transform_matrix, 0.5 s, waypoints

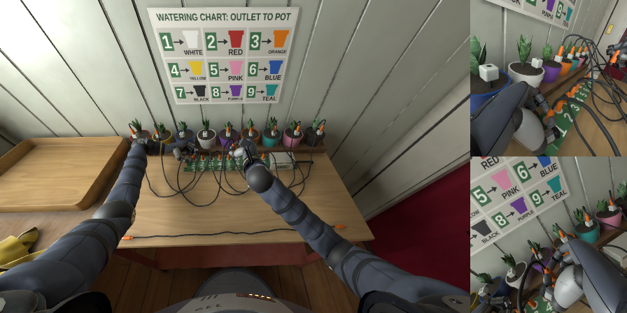R 564 10 168, 57 70 -43, 79 -62 2, 2, tips 18 34 106, 18 57 108, 6 45 62, -10 43 56, -22 42 51. L 606 184 47, -36 -72 -59, -82 54 -16, 2, tips 22 -34 107, 19 -57 108, 6 -45 63, -10 -43 56, -22 -42 51. Base. Head 0 48. Camera 129 -1 591, 67 0 -74, 0 -100 0
right matrix: 0.251 0.785 0.566 0.564 0.354 -0.619 0.702 0.010 0.901 0.024 -0.433 0.168; gripper: 0.002; thumb: 0.018 0.034 0.106; index: 0.018 0.057 0.108; middle: 0.006 0.045 0.062; ring: -0.010 0.043 0.056; little: -0.022 0.042 0.051
left matrix: -0.439 -0.824 -0.357 0.606 -0.429 0.542 -0.723 0.184 0.789 -0.165 -0.591 0.047; gripper: 0.002; thumb: 0.022 -0.034 0.107; index: 0.019 -0.057 0.108; middle: 0.006 -0.045 0.063; ring: -0.010 -0.043 0.056; little: -0.022 -0.042 0.051
base: 0.000 0.000 0.000
head: -0.002 0.837

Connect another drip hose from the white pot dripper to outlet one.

right matrix: 0.258 0.794 0.550 0.559 0.364 -0.608 0.706 0.066 0.895 0.018 -0.446 0.185; gripper: 0.000; thumb: 0.018 0.039 0.104; index: 0.019 0.052 0.105; ring: -0.010 0.043 0.055; little: -0.022 0.042 0.050
left matrix: -0.438 -0.825 -0.357 0.608 -0.431 0.542 -0.722 0.192 0.789 -0.162 -0.593 0.057; gripper: 0.010; thumb: 0.019 -0.029 0.107; index: 0.018 -0.065 0.108; middle: 0.007 -0.043 0.070; ring: -0.010 -0.041 0.060; little: -0.022 -0.041 0.055
